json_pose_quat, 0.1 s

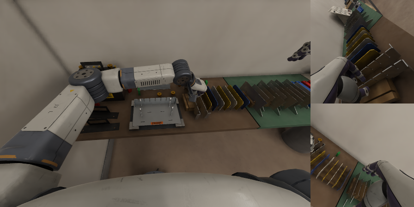R 378 -499 299, 0 0 -100, 100 0 0, 96, tips 15 -12 123, 21 106 124, 4 106 125, -13 107 122, -28 104 102. L 488 -236 62, 21 -5 -98, -12 99 -8, 5, tips 15 -33 124, 16 -61 126, 6 -44 74, -10 -40 66, -21 -39 59. Base. Head -4 52. Camera 126 -5 478, 62 -4 -78, -7 -100 0
{"right": {"position": [0.378, -0.499, 0.299], "rotation": [0.000, 0.707, 0.707, -0.001], "gripper": 0.096, "thumb": [0.015, -0.012, 0.123], "index": [0.021, 0.106, 0.124], "middle": [0.004, 0.106, 0.125], "ring": [-0.013, 0.107, 0.122], "little": [-0.028, 0.104, 0.102]}, "left": {"position": [0.488, -0.236, 0.062], "rotation": [0.105, -0.062, 0.992, -0.034], "gripper": 0.005, "thumb": [0.015, -0.033, 0.124], "index": [0.016, -0.061, 0.126], "middle": [0.006, -0.044, 0.074], "ring": [-0.010, -0.040, 0.066], "little": [-0.021, -0.039, 0.059]}, "base": [0.000, 0.000, 0.000], "head": [-0.065, 0.899]}

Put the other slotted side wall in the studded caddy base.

{"left": {"position": [0.487, -0.236, 0.057], "rotation": [0.106, -0.063, 0.992, -0.034], "gripper": 0.003, "thumb": [0.015, -0.035, 0.124], "index": [0.016, -0.058, 0.126]}}
